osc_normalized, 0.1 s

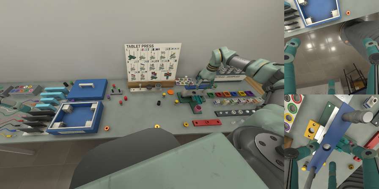R 427 -589 172, -2 0 -100, -96 26 2, 55, tips 0 -39 147, 28 19 146, -28 19 146. L 329 328 451, 0 0 -100, 0 -100 0, 142, tips 0 82 147, 71 -41 147, -71 -41 147. Base. Camera 98 -25 682, 59 -20 -78, -31 -95 0

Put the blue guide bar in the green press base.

[-0.091, 0.102, 0.044, 0.000, 0.000, 0.000, 0.14, 0.000, 0.012, 0.003, 0.000, 0.000, 0.000, 0.000, 0.000, 0.000, 0.000, 0.000, 0.000, 0.000, 0.000, 0.000, -1.00, 0.000, 0.000, 0.000, 0.000, 0.000, 0.000, 0.000, 0.000, 0.000, 0.000, 0.000, 0.000]
